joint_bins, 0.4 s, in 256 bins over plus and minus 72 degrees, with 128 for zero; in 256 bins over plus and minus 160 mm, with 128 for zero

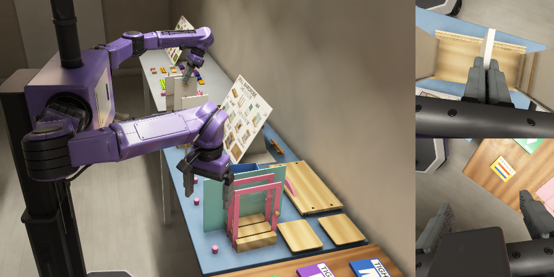R joints 154 72 30 113 -41 -105 4, 440 -370 347, 0 0 -100, 87 -50 0, 94. L joints 87 77 91 58 -24 -155 65, 379 629 284, -44 -14 -88, -30 95 0, 7. Torso joints 831. Base. Camera 398 -1175 962, 4 87 -49, 100 -5 1

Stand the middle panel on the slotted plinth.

128 128 128 128 128 128 128 255 122 127 129 127 120 137 120 0 128 128 128 128
